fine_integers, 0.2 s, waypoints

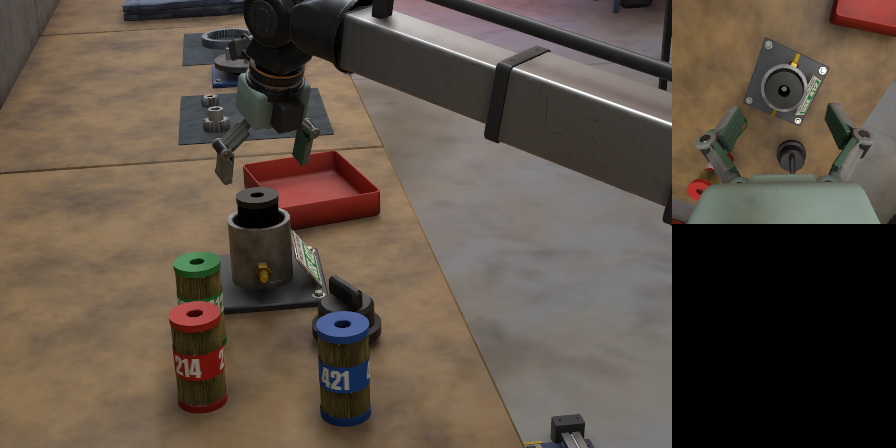R 686 589 167, 32 15 -94, 43 -90 0, 96. Base. Camera -599 632 646, 91 -9 -40, -12 -99 -3
68608,58914,16667,-29447,-6653,-5339,9590,0,0,0

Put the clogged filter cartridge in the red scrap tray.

69534,59395,13967,-29447,-6653,-5335,9592,-13,0,0
